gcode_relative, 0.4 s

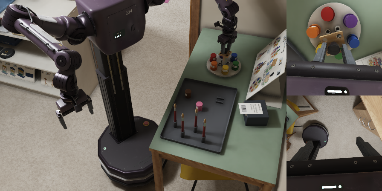R 424 -418 430, 0 0 -100, 0 -100 0, 110. L 254 599 130, 0 -1 -100, -1 100 -1, 37. Base. Camera 1310 -626 1447, -59 35 -73, 57 82 -8

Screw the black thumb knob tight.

T2 G91 G1 X-0.6 Y0.0 Z0.0 A0.3 B-0.1 C45.7 S37.4
